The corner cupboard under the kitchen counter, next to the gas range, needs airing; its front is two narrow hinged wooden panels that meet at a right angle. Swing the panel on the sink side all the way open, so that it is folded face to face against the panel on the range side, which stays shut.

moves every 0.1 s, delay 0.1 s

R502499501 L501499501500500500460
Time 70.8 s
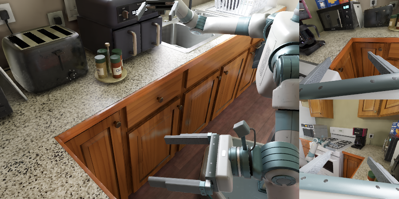C537 R503565473474514405404508527128e575607578 L504613336410533529532503595128e604665327

L498503509498501498460
L492508522496502496460
L486515538493504493474
L480519551491506490500
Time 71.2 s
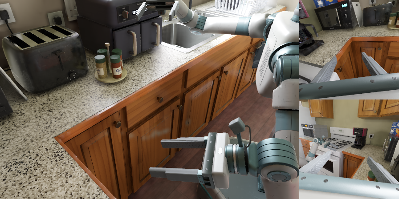C537 R503565473474514405404508527128e575607578 L503614338411534530533504594087e603665326

L478522559489507489500
L477522563488507488500
L477523564488507488500
L477522565488507488500
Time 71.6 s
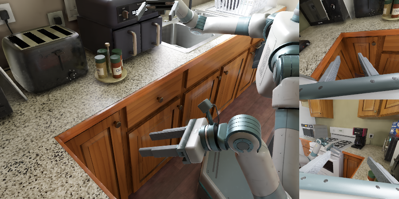C537 R503566474474515405404508527128e575607578 L495622357419549531541511591062e597659322

L477522565488507488500
L478522565488507488500
L479522562488507488500e439453493
L480521557489507488500e438458503
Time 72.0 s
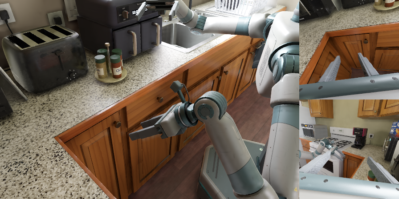C537 R503566473474515405404508527128e575607578 L487629378428564529549517586062e582647316

L480521553490507489500
L480522551490506489500
L478525550490506490500
L476529550490507489500
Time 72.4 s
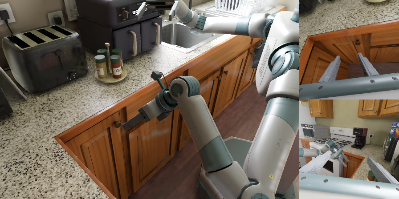C537 R503566473474515405404508527128e575607578 L481636393438574526556519580062e563635319

L474534549489507489500
L474540542489507489500
L474543532490506491500
L476542522493504494500e483515533
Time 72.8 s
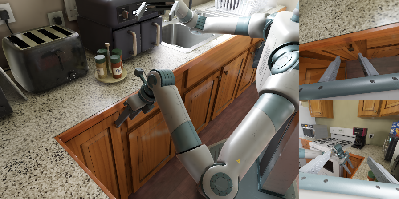C537 R503566474474515405404508527128e575607578 L472648409451585520565521573062e546636334

L478537515e492516524
L483529510499501499500
L488521507
R501499500 L493512504
